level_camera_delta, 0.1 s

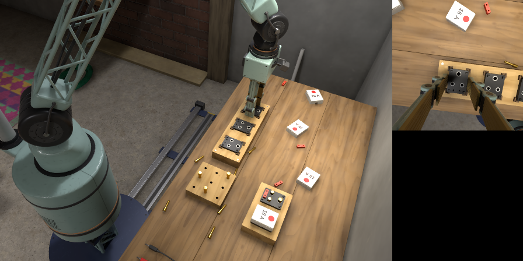R 213 824 844, 0 100 0, -48 0 -88, 54. Base. Camera 886, 0 75 66, 100 0 0

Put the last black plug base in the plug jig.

R500500500500500500506 B500500500
